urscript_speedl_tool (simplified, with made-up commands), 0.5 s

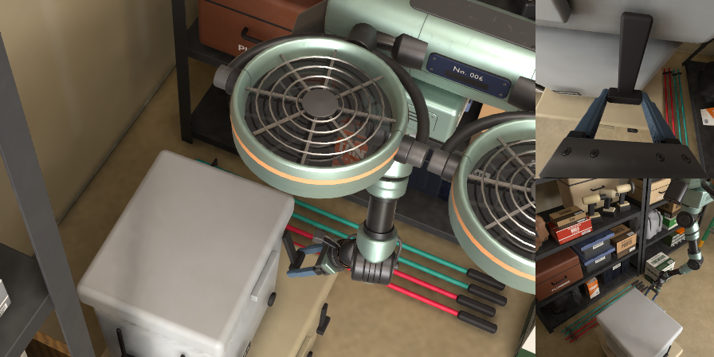R 139 1910 1110, -63 73 27, 39 -1 92, 57. Camera 2627, 3 81 58, 100 -3 0

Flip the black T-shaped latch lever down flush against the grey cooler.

speedl(in_tool([0.026, 0.000, 0.039, 0.00, 0.33, 0.00]), a=5)
rq_move(106)
